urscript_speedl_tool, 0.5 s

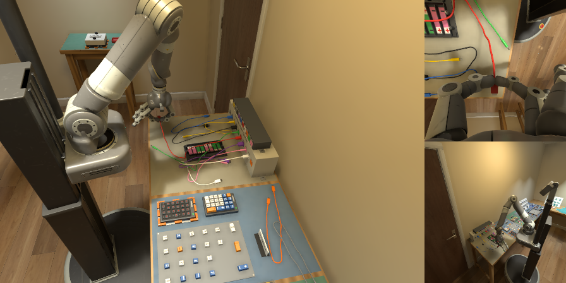R -211 786 981, -7 100 -1, -97 -7 -22, 0, tips 0 -13 158, 30 120 161, 0 8 160, -30 118 162. Base. Camera 1716, 4 68 73, 100 -7 0

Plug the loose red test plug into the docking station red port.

speedl(in_tool([0.098, -0.064, -0.196, 0.00, -0.06, 0.84]), a=5)
rq_move(255)
set_thumb([0.000, 0.000, 0.000])
set_index([0.000, 0.000, 0.000])
set_middle([0.000, 0.000, 0.000])
set_ring([0.000, 0.000, 0.000])
set_base([0.000, 0.000, 0.000])
